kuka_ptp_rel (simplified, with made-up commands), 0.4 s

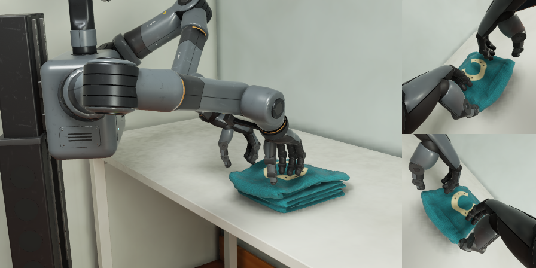R joints 66 96 -70 128 103 -38 -11, 516 -209 97, 3 4 -100, 59 81 5, 47, tips 17 15 124, 26 79 125, 6 79 125, -15 79 121. L joints 121 29 -105 126 72 -77 139, 435 -91 98, 6 1 -100, -97 -24 -6, 47, tips 17 -15 123, 26 -78 124, 6 -78 125, -15 -79 121. Torso joints 533. Base. Camera 282 -1392 507, 4 97 -25, 100 -5 -3

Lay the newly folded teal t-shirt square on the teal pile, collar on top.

R: PTP_REL {A1 -1.74, A2 -1.51, A3 -1.34, A4 0.07, A5 -3.91, A6 2.10, A7 1.68}
L: PTP_REL {A1 -1.79, A2 -1.83, A3 -1.76, A4 -1.26, A5 -2.49, A6 0.61, A7 1.30}
L: GRIP(47.0)
